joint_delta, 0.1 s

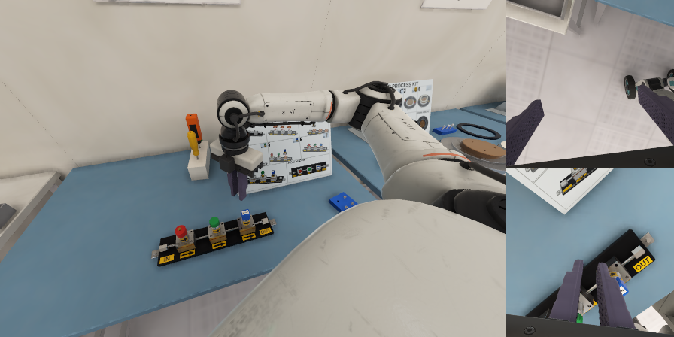R joints 92 57 -89 115 -88 91 -47, 412 -244 976, 1 1 -100, -97 -26 -1, 19. L joints 11 129 -2 91 129 -99 0, 329 501 1210, 0 0 -100, 0 -100 0, 128. Torso joints 393. Base. Head -41 41. Camera 133 -55 1370, 56 -50 -66, -66 -75 0

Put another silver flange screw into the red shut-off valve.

R488592502530490500438500 L500500500501499500500500 B500500500 E500500
